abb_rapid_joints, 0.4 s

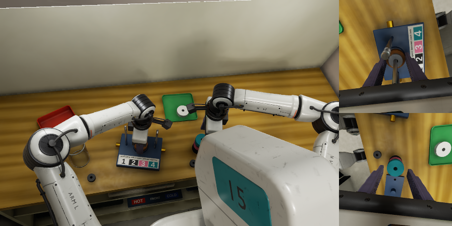R joints 111 32 -106 102 -73 82 -8, 445 -122 110, 0 0 -100, 96 -27 0, 65. L joints 111 23 -119 93 -71 69 136, 477 108 47, 0 0 -100, -96 27 0, 51. Torso joints 338. Camera 43 187 990, 50 -19 -85, -19 -98 11
T_ROB_R: MoveAbsJ [111.0,31.5,-106.3,101.6,-73.4,82.0,-7.9], vmax, fine, tool0;
T_ROB_R: g_MoveTo 65.2;
T_ROB_L: MoveAbsJ [110.7,23.2,-119.3,93.2,-70.9,69.4,135.9], vmax, fine, tool0;
T_ROB_L: g_MoveTo 51.4;
Set_torso [337.6];

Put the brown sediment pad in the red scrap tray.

T_ROB_L: MoveAbsJ [110.8,23.2,-119.1,93.1,-70.7,69.6,135.7], vmax, fine, tool0;
T_ROB_L: g_MoveTo 48.4;
